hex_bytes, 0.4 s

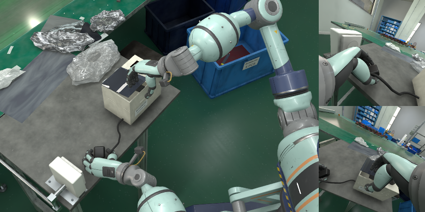R -29 909 727, -20 98 -8, -78 -11 61, 50, tips 15 14 124, 21 79 125, 4 80 125, -12 80 122. L -156 1056 574, -24 58 78, 97 11 22, 41, tips 15 -18 124, 21 -74 125, 4 -74 125, -12 -75 122. Camera 1088, 3 81 59, 100 -4 0

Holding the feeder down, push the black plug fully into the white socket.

7D97C28C68008008007BB8008008008008008008008008008008008007FD7F4804800800800CDB8007C6801800850801801852800800853800
